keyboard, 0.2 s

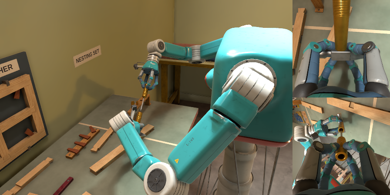R -15 444 986, -25 71 -66, 90 41 10, 14, tips 0 -13 121, 14 0 121, 0 14 121, -14 0 121. L -71 598 839, 15 71 69, 85 -45 27, 27, tips 0 21 122, 22 0 122, 0 -20 121, -21 0 121. Base. Camera 1482, -2 45 89, 100 4 0

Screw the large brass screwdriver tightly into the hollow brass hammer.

R> a2 f6 s8 x14 thumb 0 0 1 L> x15 ring 0 1 0
